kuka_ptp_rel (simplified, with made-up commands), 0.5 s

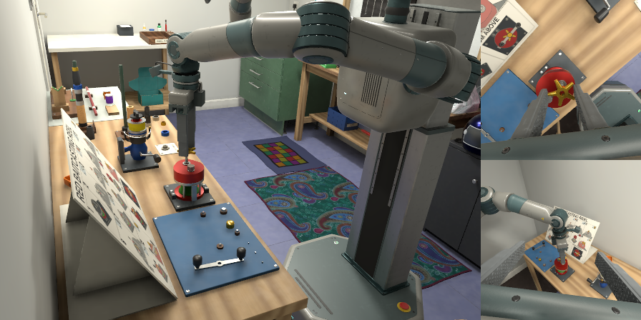R joints 74 70 -13 130 -72 77 34, 458 -267 497, 62 66 -42, 65 -73 -20, 128. L joints 107 5 -112 74 -68 75 27, 664 -36 136, 0 0 -100, -59 -81 0, 46. Torso joints 625. Base. Camera 952 870 575, -40 -80 -45, -91 42 5

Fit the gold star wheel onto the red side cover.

L: PTP_REL {A1 -0.56, A2 -0.15, A3 -0.28, A4 -0.23, A5 -0.32, A6 -0.39, A7 0.44}
L: GRIP(40.1)
